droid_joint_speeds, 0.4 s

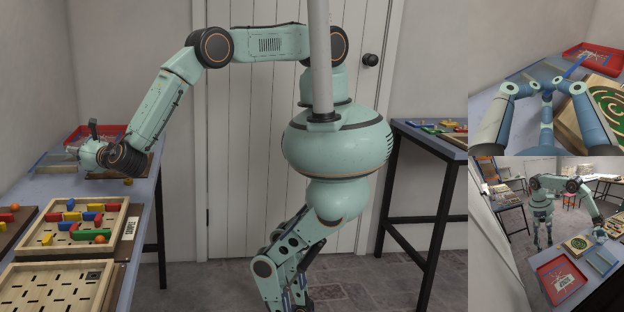R joints -56 78 60 -103 76 -98, 531 456 71, 95 -27 -18, -32 -81 -49, 0, tips 0 -8 142, 6 -1 140, -5 5 142. Torso joints 268. Base. Camera -327 1221 457, 41 -85 -34, -90 -44 2

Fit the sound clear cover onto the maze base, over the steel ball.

[-0.03, -0.12, 0.21, -0.11, 0.20, 0.10, 0.73, 0.000, 0.000, 0.000, 0.000, 0.000, 0.000, 0.000, 0.000, 0.000, 0.000, 0.000, 0.000, 0.000]
